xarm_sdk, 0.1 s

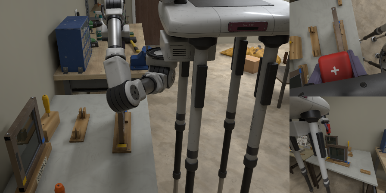R 430 -42 473, 1 -42 -91, -100 -2 -1, 42. Base. Camera 364 1150 852, -4 -89 -45, -100 5 -1
arm.set_servo_cartesian([429.5, -41.8, 473.4, -179.6, -24.9, -89.0])
arm.set_gripper_position(323)
base.move(0.0, 0.0, 0.0)

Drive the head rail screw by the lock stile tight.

arm.set_servo_cartesian([429.3, -7.3, 466.5, -179.6, -24.8, -89.7])
arm.set_gripper_position(246)
base.move(0.1, 0.0, 0.0)
